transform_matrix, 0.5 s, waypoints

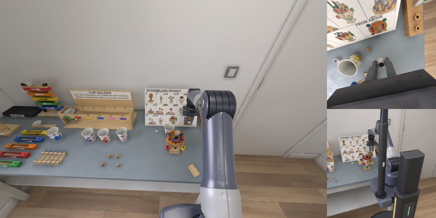R 643 4 900, 0 -1 -100, 1 -100 1, 23. Base. Camera 27 157 1528, 76 3 -65, 5 -100 0
matrix: 1.000 0.012 0.002 0.643 0.012 -1.000 -0.010 0.004 0.002 0.010 -1.000 0.900; gripper: 0.023
base: 0.000 0.000 0.000

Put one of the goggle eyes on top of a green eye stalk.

matrix: 1.000 0.013 -0.007 0.505 0.013 -1.000 -0.003 0.099 -0.007 0.003 -1.000 1.001; gripper: 0.000
